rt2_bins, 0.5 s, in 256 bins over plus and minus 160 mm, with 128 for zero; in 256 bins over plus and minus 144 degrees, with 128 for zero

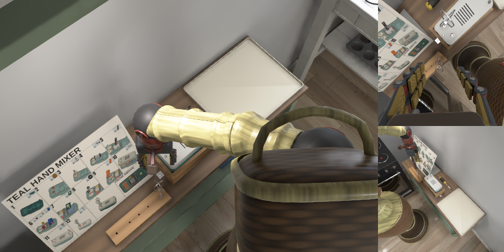R 376 295 302, 2 0 -100, -32 -95 -1, 66. Base. Camera -38 339 1439, 39 -13 -91, -33 -94 -1

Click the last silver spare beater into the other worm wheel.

0 102 140 75 127 128 160 128 128 128 128
